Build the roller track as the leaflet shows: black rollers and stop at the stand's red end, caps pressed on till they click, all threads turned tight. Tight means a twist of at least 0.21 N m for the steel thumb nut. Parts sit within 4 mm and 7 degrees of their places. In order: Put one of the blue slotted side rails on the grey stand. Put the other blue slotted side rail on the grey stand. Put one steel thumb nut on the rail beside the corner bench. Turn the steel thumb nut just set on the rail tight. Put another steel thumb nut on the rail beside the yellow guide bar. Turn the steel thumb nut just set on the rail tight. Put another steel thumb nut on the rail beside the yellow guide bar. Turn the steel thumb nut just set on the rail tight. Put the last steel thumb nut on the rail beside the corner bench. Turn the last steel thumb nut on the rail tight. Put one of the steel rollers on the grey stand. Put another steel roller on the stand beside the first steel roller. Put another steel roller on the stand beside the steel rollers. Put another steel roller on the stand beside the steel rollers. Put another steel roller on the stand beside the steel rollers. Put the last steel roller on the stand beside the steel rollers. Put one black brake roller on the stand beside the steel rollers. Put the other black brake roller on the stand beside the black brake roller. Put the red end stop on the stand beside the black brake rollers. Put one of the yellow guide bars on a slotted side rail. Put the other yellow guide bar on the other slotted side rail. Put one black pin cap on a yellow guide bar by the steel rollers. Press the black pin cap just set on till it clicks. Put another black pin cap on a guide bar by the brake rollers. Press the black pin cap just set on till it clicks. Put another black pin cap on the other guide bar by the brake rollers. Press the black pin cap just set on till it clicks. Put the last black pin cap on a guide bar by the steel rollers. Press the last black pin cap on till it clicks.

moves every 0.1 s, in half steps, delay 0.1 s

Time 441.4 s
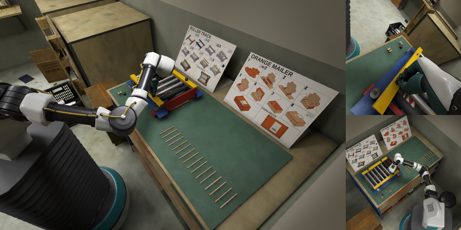C547 R464655441501600501424501565000t516541624i524549625m506547624r490540563l479540557e446621359

R422482546500532500500i500515500m500514500r500500502
R411496553500536502500t500493500i500510499l500500501
R411502555500536502500
R411504555500536500500
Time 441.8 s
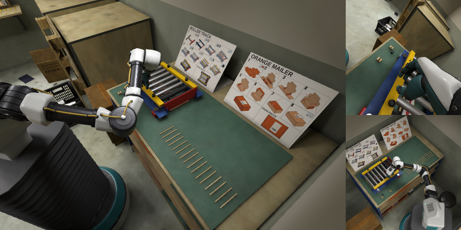C547 R450651449501600500439501579024t515527624i524566626m506566625r490540566l478540559e445623359

R411504557502536500500
R415502555502536500500
R417502551500534500500
R420502549500534500500
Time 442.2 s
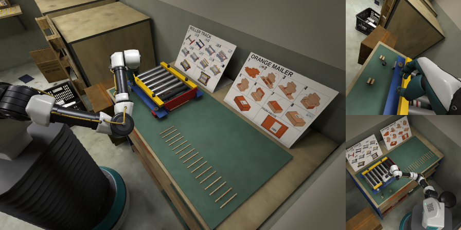C547 R432652462500600500462500592028t515525624i524568625m506568625r490540566l478539560e433643372

R424502548500532500500
R428502544500530500500
R437502539500526500500
R462500521498516498500
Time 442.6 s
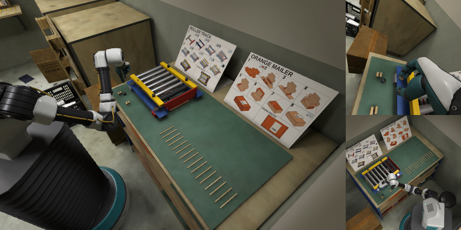C547 R415653472499600500485500599028t515525624i524568625m506568625r490540566l478539560e405659394

R485498507
hold
R500498498
hold
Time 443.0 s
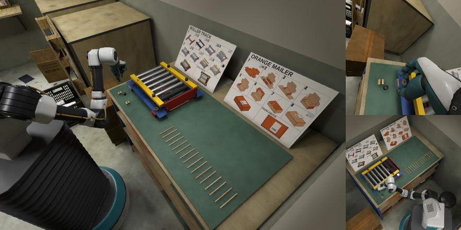C547 R411653475500600499492501600028t515525624i524568625m506568625r490540566l478539560e394661400

hold
hold
hold
hold
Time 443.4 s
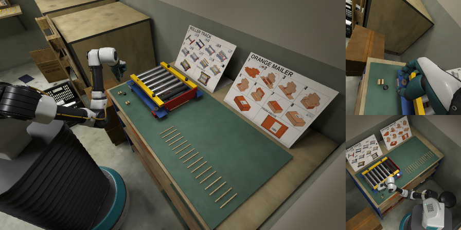C547 R411654475500600499492501600028t515525624i524568625m506568625r490540566l478539560e394661400

R496528500502500500500
R496560498
R496582496
R498584498
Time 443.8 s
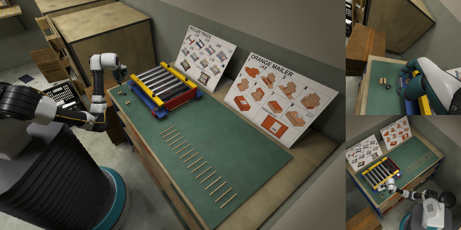C547 R410662475500600500492500600028t515525624i524568625m506568625r490540566l478539560e393664396

R498584498
R496572500
R496554500
R498534498t500505500i500495500m500496500
